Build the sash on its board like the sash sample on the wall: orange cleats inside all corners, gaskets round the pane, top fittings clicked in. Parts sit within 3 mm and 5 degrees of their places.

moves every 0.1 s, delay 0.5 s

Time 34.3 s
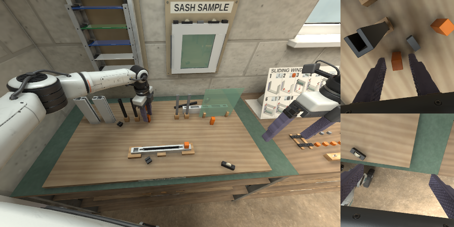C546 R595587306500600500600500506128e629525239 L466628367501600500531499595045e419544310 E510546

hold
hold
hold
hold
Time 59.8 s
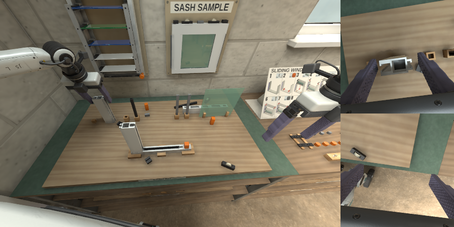C546 R595587306500600500600500506128e629525239 L411599368497595530600501507078e376526282 E510546

L500500500500500500460
L500500500500500500490
L500500500500500500490
L500500500500500500490
hold
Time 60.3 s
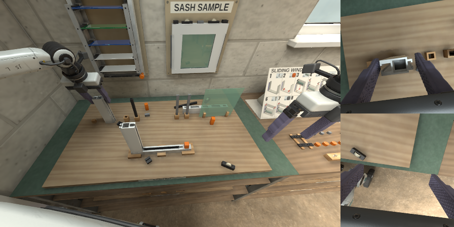C546 R595586306500600500600500506128e629525239 L411599368497595530600501507057e376526282 E510546

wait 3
L500487500
L501474500
L506462498
L512458495
L528464489
L544476482
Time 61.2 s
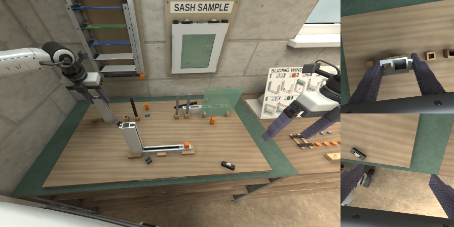C546 R595586306500600500600500506128e629525239 L411598368497595530600501507054e376526282 E510546

L552486478e512486510
L555492477e515485512
L555495476e518487515
L555496476e521488517
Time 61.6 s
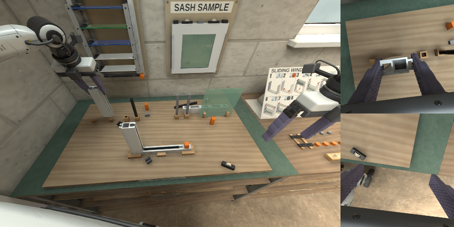C546 R595586306500600500600500506128e629525239 L414582366497595530600501507054e377523282 E510546

L556497476e526487519
L556496476e530486519
L555496476e534485519
L555496476e537486518
